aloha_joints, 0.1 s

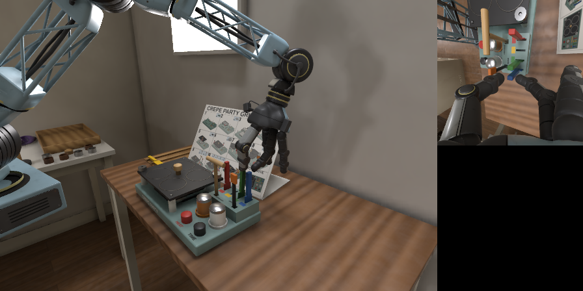R joints 43 40 -6 80 2 82 -30, 514 -493 192, -28 25 -93, 90 -27 -35, 22, tips 0 -24 176, 30 112 168, 0 21 178, -30 114 166. Torso joints 468. Base. Camera -57 -807 484, 75 56 -34, 59 -81 -3
[0.748, 0.701, -0.103, 1.399, 0.027, 1.430, -0.523, 0.15, 0.000, -0.024, 0.176, 0.030, 0.112, 0.168, 0.000, 0.021, 0.178, -0.030, 0.114, 0.166, 0.468, 0.000, 0.000, 0.000]

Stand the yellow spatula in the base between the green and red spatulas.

[0.729, 0.672, -0.098, 1.400, 0.019, 1.456, -0.524, 0.15, 0.000, -0.025, 0.176, 0.030, 0.124, 0.159, 0.000, 0.023, 0.178, -0.030, 0.123, 0.159, 0.468, 0.000, 0.000, 0.000]
